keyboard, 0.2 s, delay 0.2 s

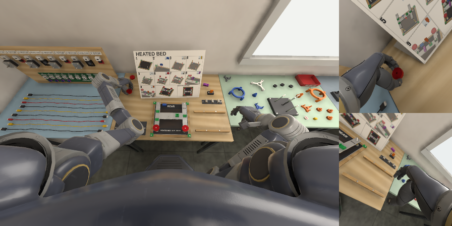R 340 532 225, 0 100 0, 0 0 100, 67, tips 15 5 124, 24 87 125, 6 88 125, -10 40 66, -21 40 59. L -287 641 501, 0 100 1, -35 1 -94, 32, tips 15 -23 124, 24 -70 126, 6 -69 125, -10 -41 57, -21 -41 52. Base. Head 0 63. Camera 685, 0 89 45, 100 0 0

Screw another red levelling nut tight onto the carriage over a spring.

R> x1 L> d35 r10 s26 e7 x15 ring 0 -2 -1
